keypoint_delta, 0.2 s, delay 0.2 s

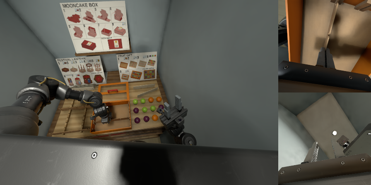R 121 301 159, -29 -94 19, -84 15 -51, 40. L -248 766 243, 0 100 0, -13 0 99, 2. Base. Camera 829, 0 83 56, 100 0 0

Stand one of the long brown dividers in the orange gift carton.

R500500500 L499498500500501508502501493 B500500500
